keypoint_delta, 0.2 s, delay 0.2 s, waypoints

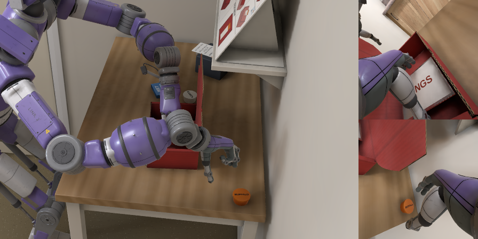R 162 997 1026, 28 94 -21, 73 -7 68, 71, tips 15 3 124, 24 89 125, 6 89 125, -10 40 66. L 19 1063 1290, 17 98 0, 0 0 100, 96, tips 9 20 118, 21 -118 117, 4 -115 119, -13 -117 115. Base. Camera 1892, 3 63 78, 100 -4 0

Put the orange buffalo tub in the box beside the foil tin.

R538519507515487480506495477t500500500i500500500m500500500r500500501 L499465501499500501499500501t503503499i500500499m500498500r501498500
